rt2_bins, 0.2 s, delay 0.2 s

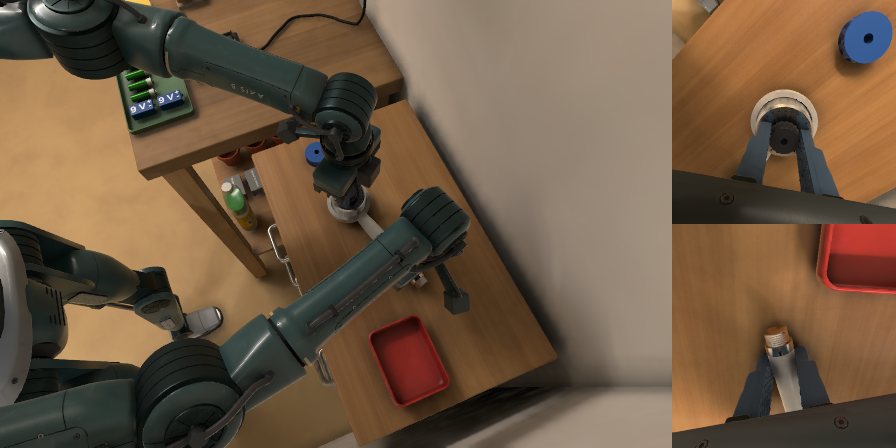R 621 -176 16, 0 2 -100, -96 -27 -1, 23. L 579 -29 55, 0 0 -100, 81 59 -1, 26. Base. Camera 472 -304 636, 11 37 -92, 92 -38 -5

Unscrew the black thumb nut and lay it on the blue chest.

0 128 128 128 128 128 128 252 128 128 128 128 126 208 254 128 128 128
